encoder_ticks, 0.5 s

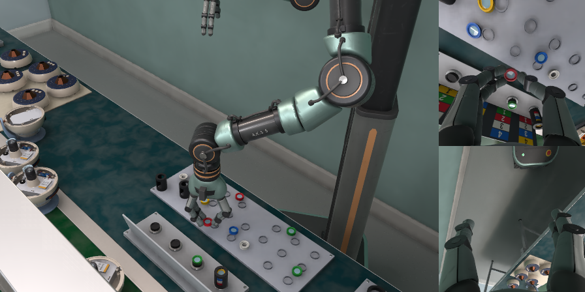R joints 6 0 109 0 -115 -90, 432 -238 266, 0 0 -100, 0 100 0, 126, tips 0 -75 146, 12 74 147, -12 74 147. L joints -21 34 83 35 -63 -8, 269 455 53, 0 0 -100, -100 6 0, 17, tips 0 17 145, 12 -17 147, -12 -16 147. Torso joints 931. Base. Camera 61 1229 893, 18 -77 -61, -97 -23 1
2113,2048,3286,2047,745,1023,126,0,-75,146,12,74,147,-12,74,147,1808,2431,2989,2450,1330,1955,17,0,17,145,12,-17,147,-12,-16,147,931,0,0,2048

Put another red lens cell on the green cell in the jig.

2113,2049,3286,2048,745,1024,126,0,-75,146,12,74,147,-12,74,147,1875,2520,2785,2610,1399,1785,13,0,15,144,12,-16,146,-12,-16,146,931,0,0,2048
